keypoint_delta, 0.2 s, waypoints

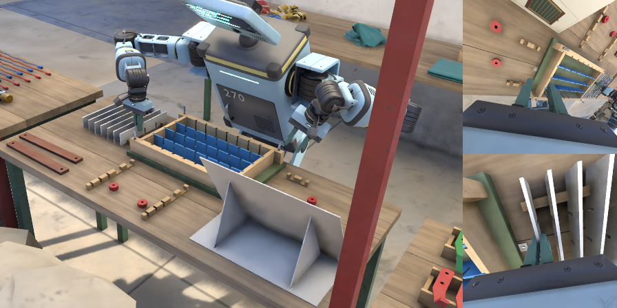R -311 934 1741, 0 100 0, -81 0 58, 4. L 231 752 1335, -35 90 25, -83 -43 35, 30. Base. Camera 960, 3 51 86, 100 -5 0

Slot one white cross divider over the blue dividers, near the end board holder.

R500480500496500503504500497 L500500500 B500500500
